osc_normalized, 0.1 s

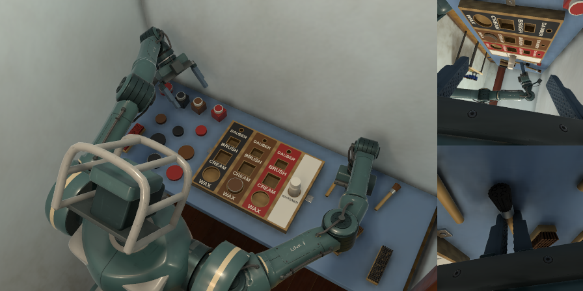R 517 -365 18, -43 -5 -90, 13 -99 0, 10. L 540 206 199, -22 -75 -63, 97 -25 -5, 110. Base. Camera -171 -427 1369, 43 33 -84, 52 -85 -7

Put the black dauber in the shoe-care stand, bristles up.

[0.000, 0.009, 0.107, -0.001, -0.013, 0.000, 1.00, 0.000, 0.000, 0.000, 0.000, 0.000, 0.000, -1.00, 0.000, 0.000, 0.000]
